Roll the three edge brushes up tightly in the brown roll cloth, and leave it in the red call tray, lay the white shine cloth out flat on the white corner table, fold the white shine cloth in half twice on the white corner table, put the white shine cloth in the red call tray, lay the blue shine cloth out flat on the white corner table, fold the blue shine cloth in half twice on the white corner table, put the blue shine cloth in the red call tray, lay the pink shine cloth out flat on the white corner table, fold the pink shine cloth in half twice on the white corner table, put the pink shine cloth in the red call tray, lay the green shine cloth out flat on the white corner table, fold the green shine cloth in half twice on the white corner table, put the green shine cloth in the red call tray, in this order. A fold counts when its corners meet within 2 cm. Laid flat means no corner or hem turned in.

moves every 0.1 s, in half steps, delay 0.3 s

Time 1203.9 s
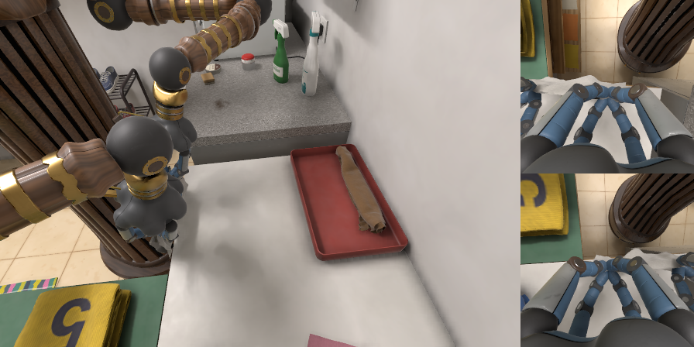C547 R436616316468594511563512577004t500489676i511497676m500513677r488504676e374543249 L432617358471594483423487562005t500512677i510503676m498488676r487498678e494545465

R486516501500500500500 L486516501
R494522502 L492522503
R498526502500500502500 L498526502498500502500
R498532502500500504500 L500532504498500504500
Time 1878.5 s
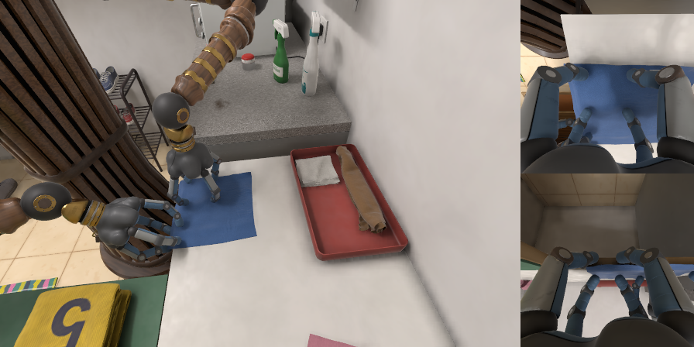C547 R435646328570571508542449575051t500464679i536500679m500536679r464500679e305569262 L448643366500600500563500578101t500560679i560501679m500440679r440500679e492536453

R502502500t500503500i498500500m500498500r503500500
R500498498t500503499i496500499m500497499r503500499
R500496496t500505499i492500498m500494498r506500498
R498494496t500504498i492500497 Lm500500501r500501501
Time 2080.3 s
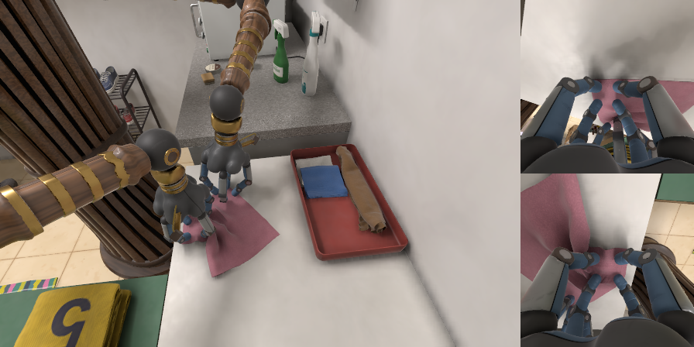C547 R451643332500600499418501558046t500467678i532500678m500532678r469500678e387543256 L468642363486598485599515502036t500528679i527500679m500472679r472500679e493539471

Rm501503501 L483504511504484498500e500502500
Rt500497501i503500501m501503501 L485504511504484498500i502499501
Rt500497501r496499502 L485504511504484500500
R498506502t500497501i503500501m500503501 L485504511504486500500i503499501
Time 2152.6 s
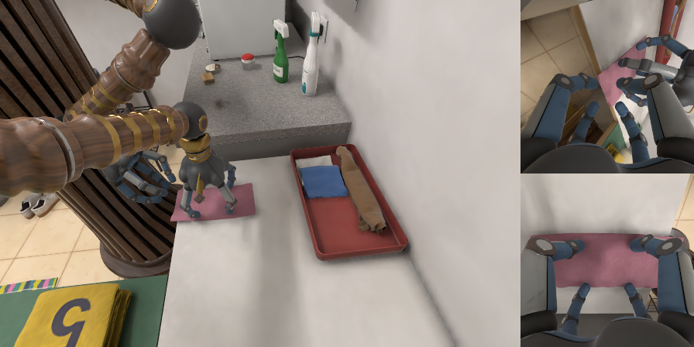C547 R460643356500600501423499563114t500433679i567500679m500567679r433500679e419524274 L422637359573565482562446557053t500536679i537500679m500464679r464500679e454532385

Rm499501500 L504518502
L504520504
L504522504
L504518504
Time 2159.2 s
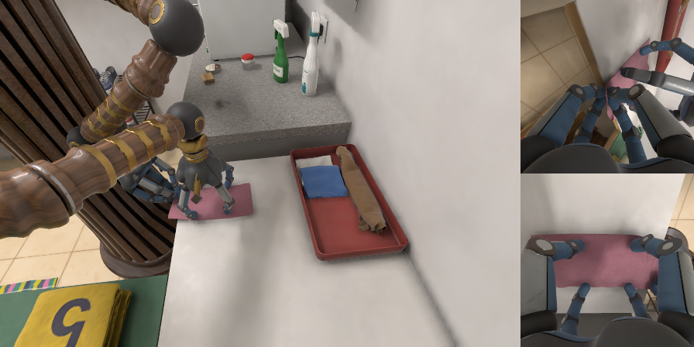C547 R458643356500600501422499563113t500433679i567500679m500566679r433500679e408546269 L428644362574564481561446557003t500512678i514498678m503489677r489502677e457536388

Ri500499500
hold
hold
R498496500t500502500i497500500m500497500r503500500
R498486502t500507499i491500499m500491499r510500499
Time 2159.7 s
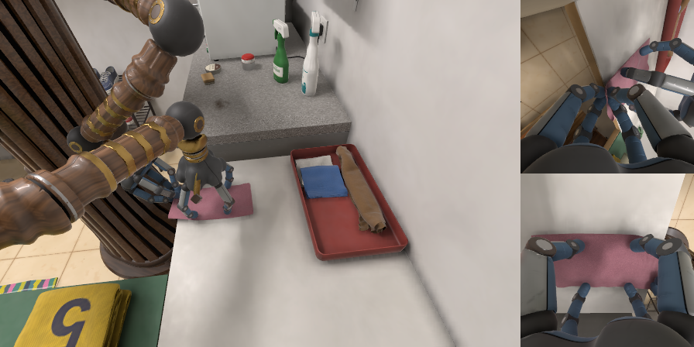C547 R458643356500600501423499563113t500433679i567500679m500566679r433500679e407548269 L428644362574564481561446557003t500512678i514498678m503489677r489502677e457536388

R500480502t500511498i484500498m500485498r516500497
R500478502t500514497i480500496m500481496r520500496
R498480496502500500500t500520496i473500493m500473493r527500493
R496486494t500500502i502500502m500502502r498500502
Rt500499503i504500504m500504504r496500504
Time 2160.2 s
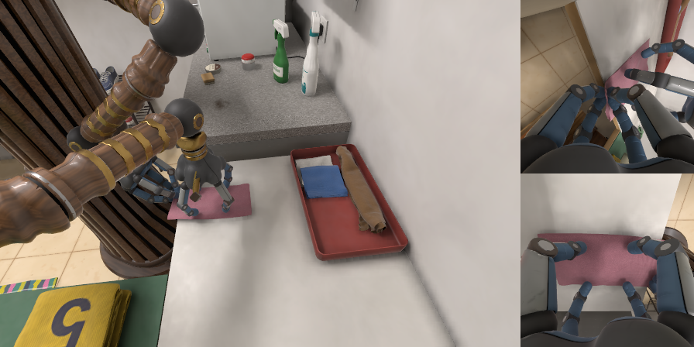C547 R459640356500600500422500563094t500442678i556500677m500556678r445500678e407547268 L428644362574564481561446557003t500512678i514498678m503489677r489502677e457536388

R500498500500502500500t500497502i503500503m500503503r497500503
R500500502t500510498i486500497m500486497r514500497
Rt500502500i500500501m500501500r499500500
R498498502
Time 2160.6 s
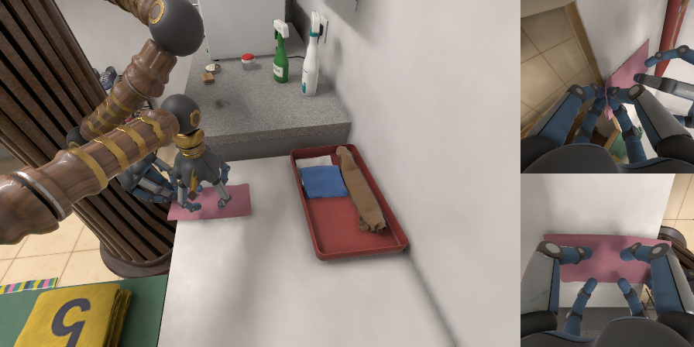C547 R458637355500600501423499563081t500448679i549500678m500549678r452500678e406546267 L428644362574564481561446557003t500512678i514497678m502489677r489502677e457536388

hold
Rm500504501
hold
hold
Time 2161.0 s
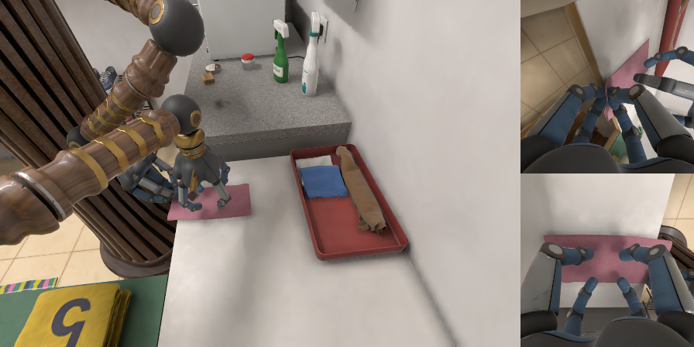C547 R458637355500600501423499564075t500452678i546500679m500547678r454500678e406546267 L428644362574564481561446557003t500512678i514497678m502489677r489502677e457536388

R497496492502502498500t500502500i497500499m500498500r502500500
R495494482506506498500t500501500i496500499
R492492475508508497500t500508498i487500496m500488497r511500497
R491490469510508497500t500503500i499500500m500497500r502500500
R489488463510510495500t500506499i492500498m500491498r508500498
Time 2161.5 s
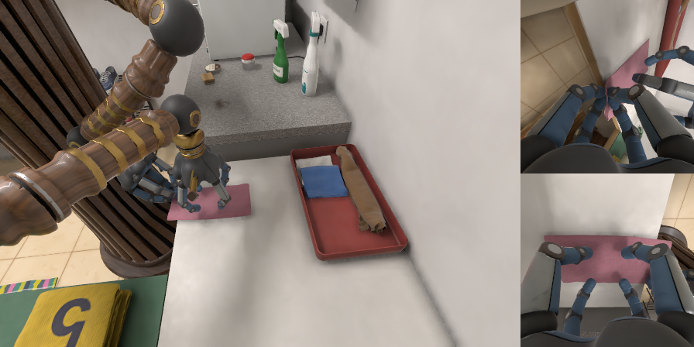C547 R458637353501600503424499565076t500452679i547500679m500548679r452500678e402546265 L428644362574564481561446557003t500512678i514497678m502489677r489502677e457536388

R489488461512512495500t500499501i505500502m500503502r497500502
R489488459512512495500
R487490459514512495500
R485490461514514495500 L500498502498500500500
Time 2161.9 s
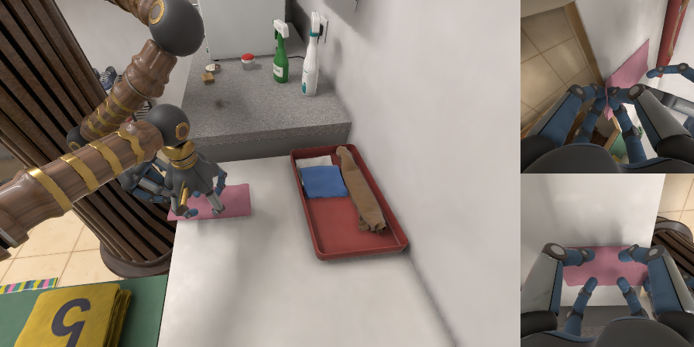C547 R456635346504599510429496570063t500458678i540500677m500540677r459500677e389547257 L428644362574564481561446557003t500512678i514497678m502489677r489502677e457536388

R485490463514514495500 L500498502496500502500
R483494469514514495500e422512482 L500498504492500505500
R482496475514514495500t500502500i498500500m500497500r503500500e425514486 L500496504490500505500
R480498481513514493500t500507500i492500500m500495500r505500500e427518492 L502496504489500507500
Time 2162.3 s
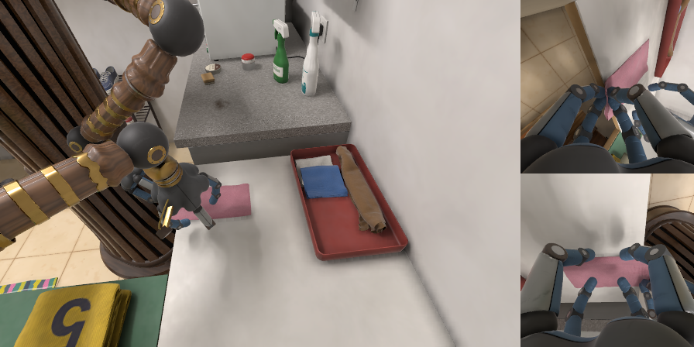C547 R454633337509598520436491576069t500456678i544500679m500544679r456500679e371549251 L428644362574564480562446558003t500512678i514497678m502489677r489502677e457536388

R479500486513514493500t500509500i495500500m500494500 L502496504487500507500
R477502486516514495500t500504500i495500500m500494500r505500500 L500494506485500509500
R473502488516514495500t500503500i495500500m500495500r505500500 L502494504483502509500
R471504488515514493500t500501500i498500499m500497499r502500499 L502496504483502509500
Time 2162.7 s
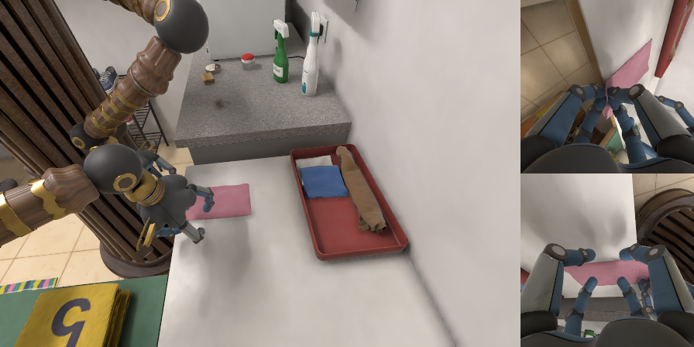C547 R450632331516594528444485581061t500460678i540500679m500541679r459500679e354553249 L429644363571566476564454562003t500512678i514497678m502489677r489502677e461535392

R471504488515516493500t500507498i490500496m500490496r510500496 L502496506483500509500
R471506488518516495500t500501500i498500499m500497499r503500499 L502496506485500509500e518494521
R469506490518516495500t500505498i491500497m500491497r509500497 L502496504487502507500
R469506490517516493500t500498501i503500502m500504502r497500502 L500496504487502507500
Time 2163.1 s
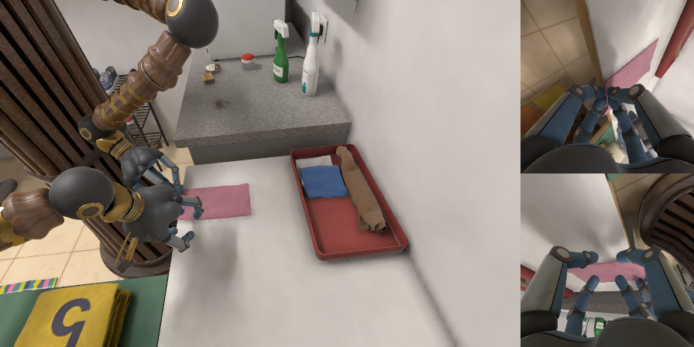C547 R445633328525589537452478585051t500465678i536500678m500535679r464500678e336559251 L429643363566567467567466566003t500512678i514497678m502489677r489502677e466535397

R467508493517516493500t500501500i500500501m500499500r501500500 L500496504489500507500
R467508495515516493500t500497502i505500503m500506503r495500503 L500496504492500505500
R468508499515516493500t500500501i501500501m500500501r499500501 L500498504494500502500
R464510503518518495500t500501500i499500500m500499500r501500500e428504528
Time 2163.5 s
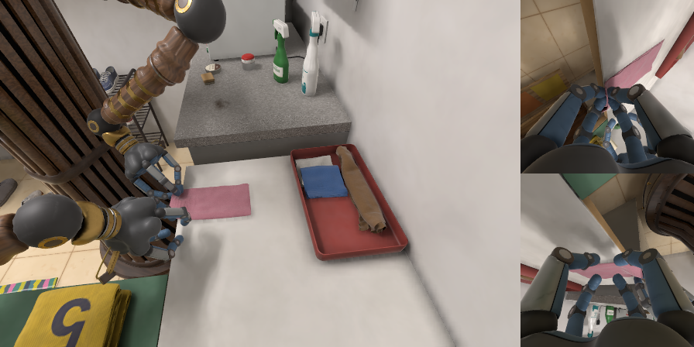C547 R439634326534582545461468587043t500468678i531500677m500531677r469500677e316565256 L429642363562567459569478569003t500512678i514497678m502489677r490502677e469534401

R463510511519518492500t500507497i490500496m500490496r509500496e433486521
R459512519519518492500t500501500i499500500m500499500r501500500e433482521
R456514528521520492500t500504499i495500498m500494498r505500498e434486527
R457516534519520492500t500497502i504500503m500505503r497500503e442484525
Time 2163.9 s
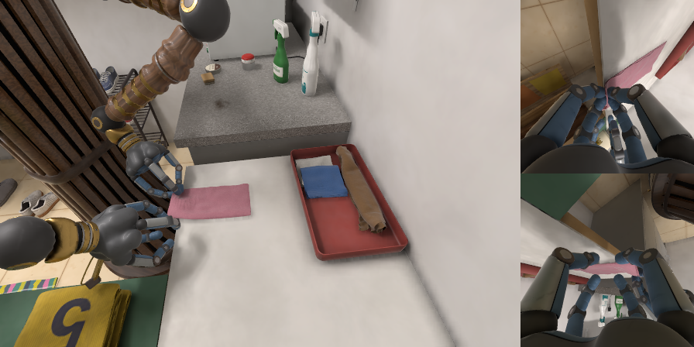C547 R432637326545574550471459586044t500468678i532500678m500531678r468500678e300566263 L429642363561567457569481569003t500512678i514497678m502489677r490502677e470534402

R461516535517516493500t500498501i503500502m500504502e465472509 Li472503481
R470516532514512495500r497500502e484472497
R480514530510508497500e496486496
R490514529e507498493
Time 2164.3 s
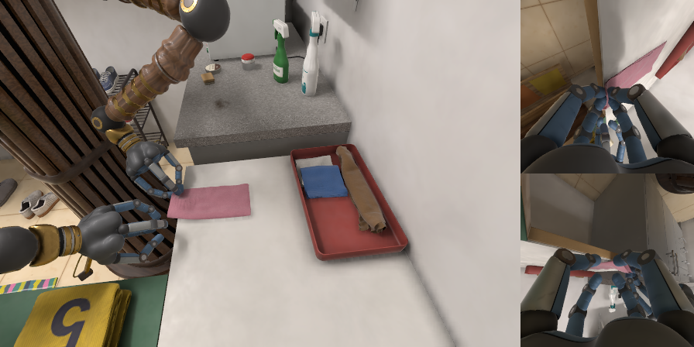C547 R423640332556563553481447583039t500470678i530500678m500529678r471500678e288562267 L429642363561567457569481569003t500512678i514497678m502489677r490502677e470534402

R498514526e517504491
R502512524e519506490
R502512522e517508493
R503510518e517504491
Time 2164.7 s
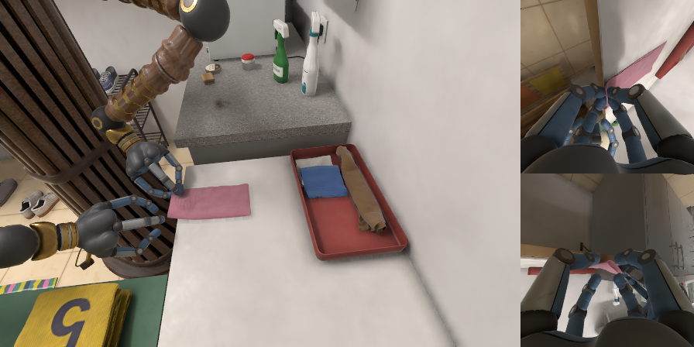C547 R420643338560559554484443580044t500468679i531500679m500532679r469500679e288561266 L429642363561567457569481569003t500512678i514497678m502489677r490502677e470534402

R503506514e517500491
Re511498493
R498500504
hold
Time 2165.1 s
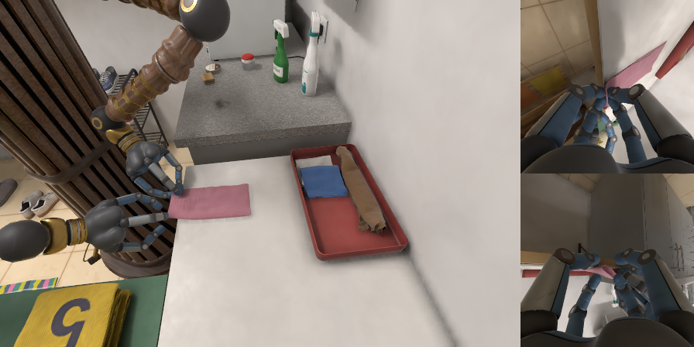C547 R421646342560559554484443580044t500468679i532500679m500532679r469500679e291562265 L429642363561567457569481569003t500512678i514497678m502489677r490502677e470534402

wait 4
R498498504
hold
hold
hold
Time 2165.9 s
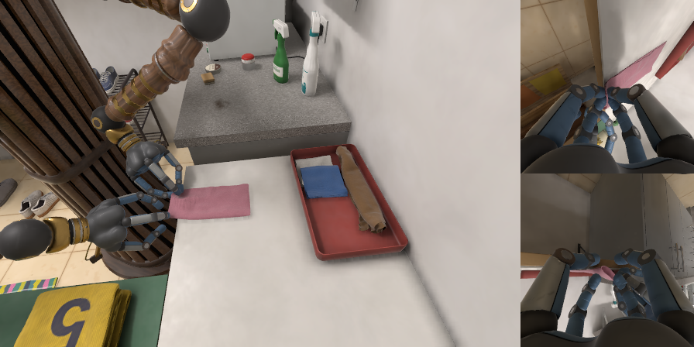C547 R420646342560559554484443580044t500468679i532500679m500532679r469500679e291563265 L429642363561567457569481569003t500512678i514497678m502489677r490502677e470534402

hold
hold
hold
hold
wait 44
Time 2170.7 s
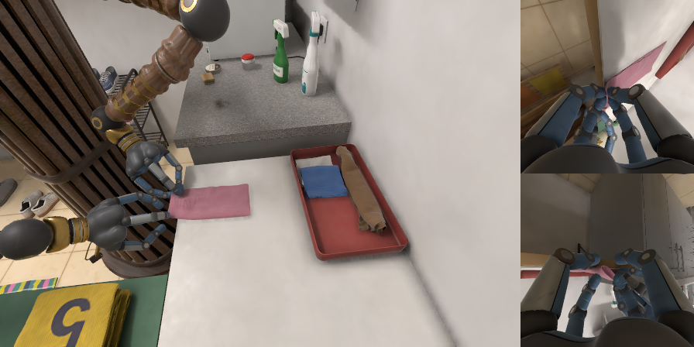C547 R420646342560559554484443580044t500468679i531500679m500532679r469500679e291563265 L429642363561567457569481569003t500512678i514497678m502489677r490502677e470534402

R498498504504498498500t500505500i496500500m500496500r504500500
R500500500506496496500t500505498i492500497m500492497r507500497
R500504494506494496500t500501500i498500500m500498500r502500500e543462464 L500500500502500498500
R500504496508492495500t500502499i496500498m500495498r504500498e521486484 L500500500504500498500
R500500498509492493500t500508497i489500495m500489495r511500495e496512506 L496500502506500496500
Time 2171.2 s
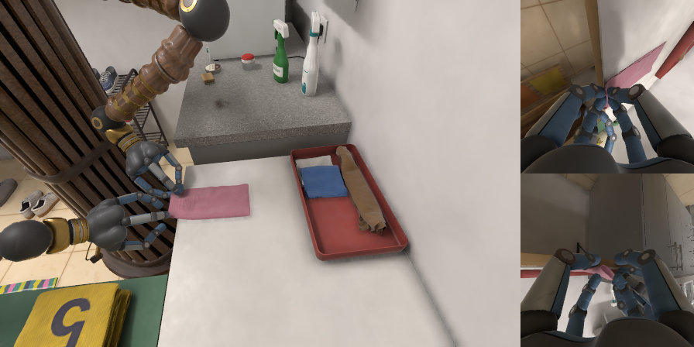C547 R420646342560557556482441579037t500472678i528500679m500529679r472500678e295558261 L429642363561567457569481569003t500512678i514497678m502489677r490502677e470534402

R500500498509494493500t500500501i499500500m500499500r501500500 L494502502511500493500
R500498498509494493500t500504499i493500498m500494498r506500498 L494504500515500491500
R500498496509494493500t500495502i507500503m500507503r493500503 L496504498517498491500
R500498498506494496500t500498502i505500503m500505503r495500503e486532523 L496504498517498491500e476498474
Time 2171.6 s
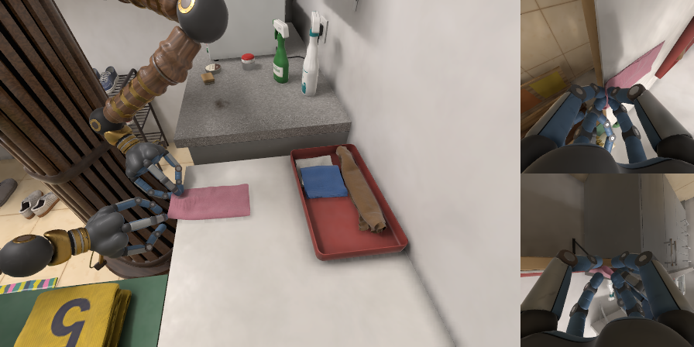C547 R421647341559550563475437574024t500477676i521500675m500520675r479500675e295560262 L429643363563567461569475568003t500512678i514497678m502489677r490502677e468534399

Rt500497502m500506503 L498504500513500493500
R500500502 L498502500510500495500
Ri501500500
L498500504502500498500
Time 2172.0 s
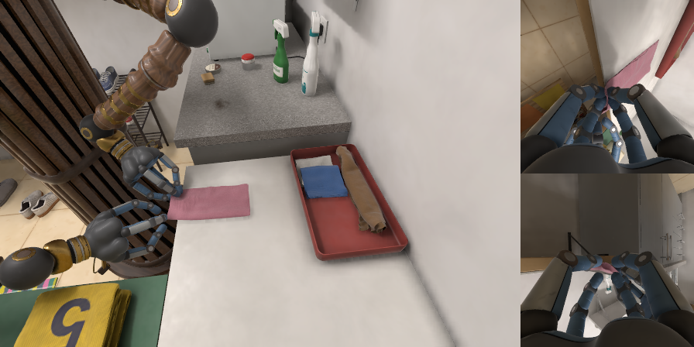C547 R421646340558545567470435570034t500473679i526500679m500526679r473500679e290567268 L429644363568567469566462565003t500512678i514497678m502489677r490502677e463534394

hold
hold
hold
R502502506502496502500t500501500i499500500m500499500r501500500
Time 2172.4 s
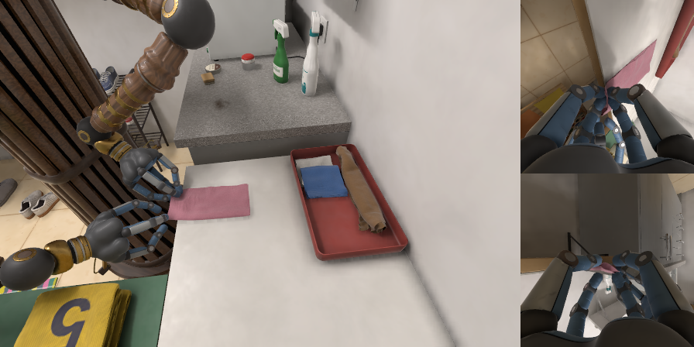C547 R421646340558545567470435570035t500473679i527500679m500527679r473500679e290567268 L429644363569567471566459564003t500512678i514497678m502489677r490502677e462535393

R507504511504492502500
R511504515504492502500
R511504515502492502500
R511502515
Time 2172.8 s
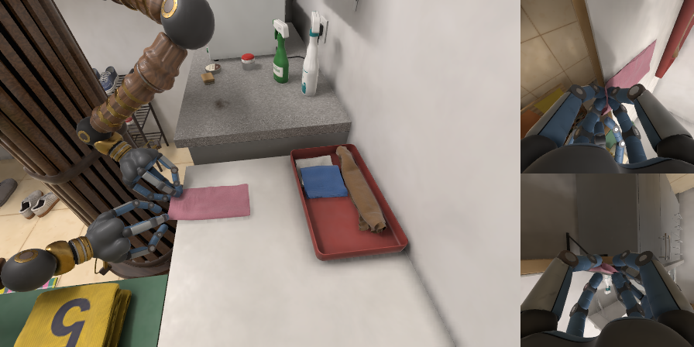C547 R421647341556545570469433568034t500473679i527500679m500526679r473500679e292569268 L429644363569567471566459564003t500512678i514497678m502489677r490502677e462535393

R512498519e525500488
R511496517
R509496513
R505494510
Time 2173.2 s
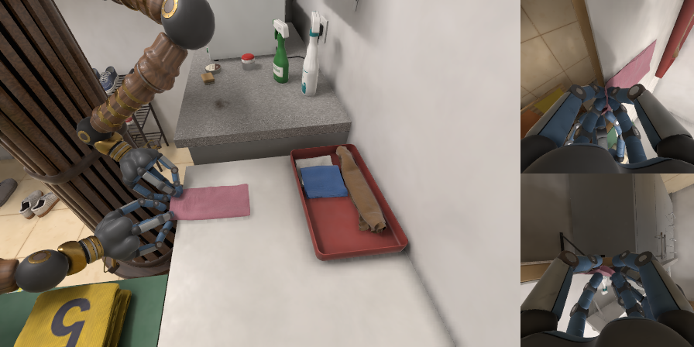C547 R424648345553544572467432566033t500474679i526500679m500526679r474500679e298570265 L429644363569567471566459564003t500512678i514497678m502489677r490502677e462535393

R500492506
R500490502
R500488502
R500488502
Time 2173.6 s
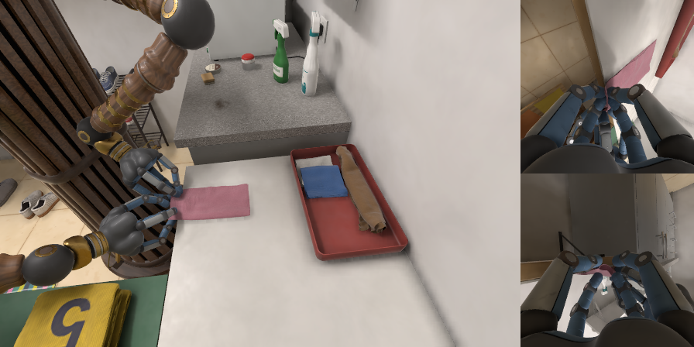C547 R425647346553544572467432566033t500474679i526500679m500526679r474500679e300570264 L429644363569567471566460564003t500512678i514497678m502489677r490502677e462535393

R500488502
R502490502
R502490502
R504492502
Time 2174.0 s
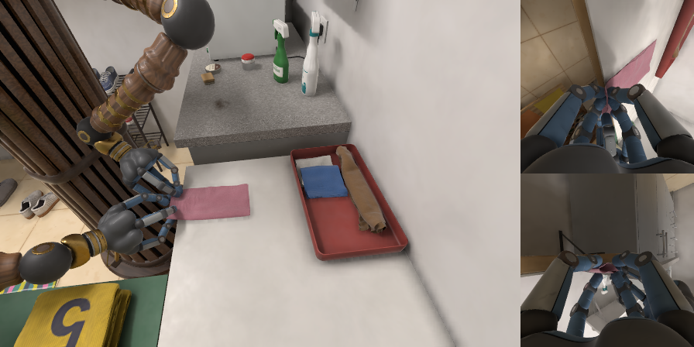C547 R426645346553545572467432566033t500474679i526500679m500526679r474500679e300568263 L429644363569567471566460564003t500512678i514497678m502489677r490502677e462535393

R506494500
hold
R500498502
hold
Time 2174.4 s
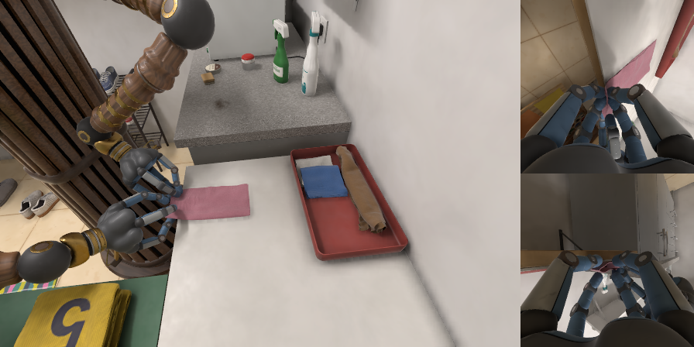C547 R427643346553545572467432566033t500474679i526500679m500526679r474500679e301567262 L429644363569567471566460564003t500512678i514497678m502489677r490502677e462535393

hold
R502502502t500502499i498500499m500498499r503500499
R506506502t500506498i493500497m500492497r508500497
R506506502498500502500t500504500i496500500m500496500r504500500
R506504502t500504498i495500498m500494497r506500497
R506502500500500500500t500510495i486500493m500486493r514500493
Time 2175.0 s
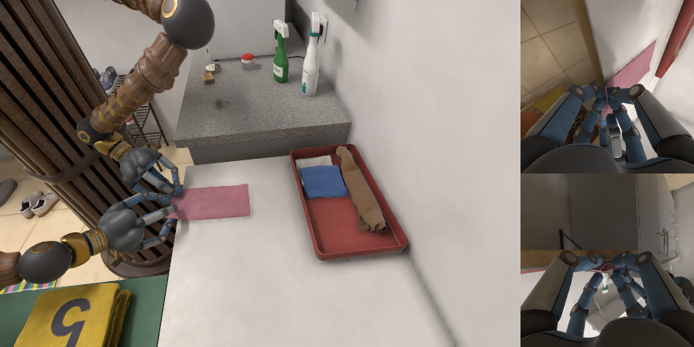C547 R427644346553544572467432566031t500475679i525500678m500525678r475500679e302568263 L429644363569567471566460564003t500512678i514497678m502489677r490502677e462535393

Rt500518490i475500485m500475485r525500485
R500498500i478500487m500478487r522500487
R502498498m501484490
R502496496t500510494e504496496
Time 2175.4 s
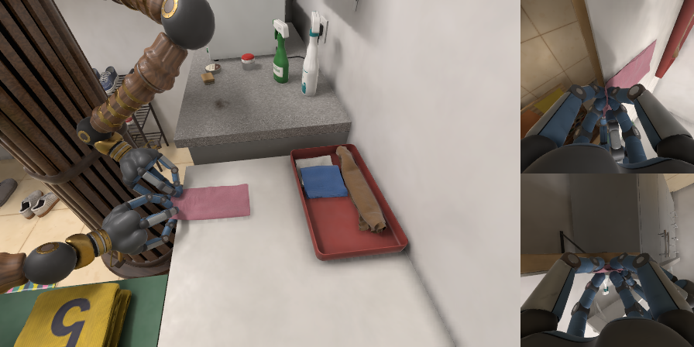C547 R429645345553545572467432566010t500484675i515500674m500514674r486500674e304569262 L429644363569567471566460564003t500512678i514497678m502489677r490502677e462535393

R500496496t500511494m502484490 Li472503481
R500498496i482500489
R500498496
Rt500511493i481500488r518498489
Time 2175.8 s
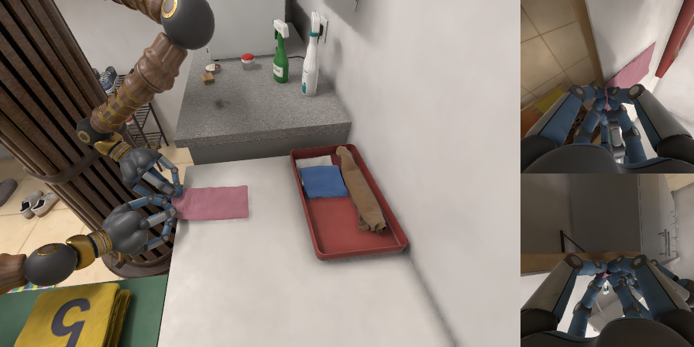C547 R429644345553545572467432566005t500486674i514500674m499511673r488502673e304568261 L429644363569567471566460564003t500511678i514497678m502489677r489502677e462535393

Rm501483489
hold
hold
R498498498
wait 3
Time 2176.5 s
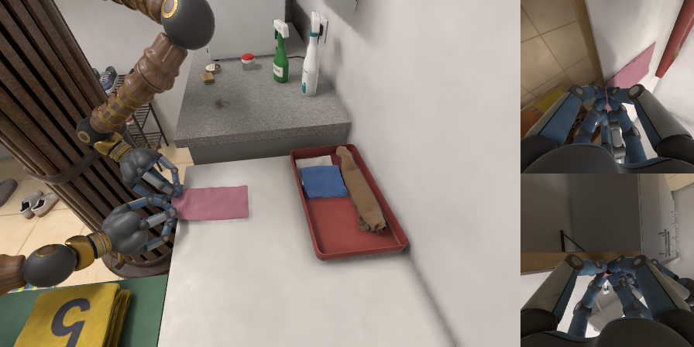C547 R429644345552545572467432566005t500487675i514500674m499511673r488502674e304568262 L429644362569567471566460564003t500511678i514497678m502489677r489502677e462535393

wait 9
Re491510509
Re478528524
Re469542537
Re467550545
Re468552549
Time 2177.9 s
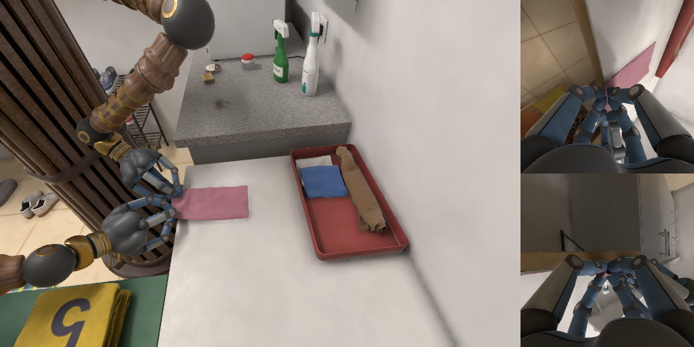C547 R429644345552545572467432566005t500487675i514500674m499511673r488502674e302570264 L429644362569567471566460564003t500511678i514497678m502489677r489502677e462535393

Re474548546
Re483534533
hold
hold
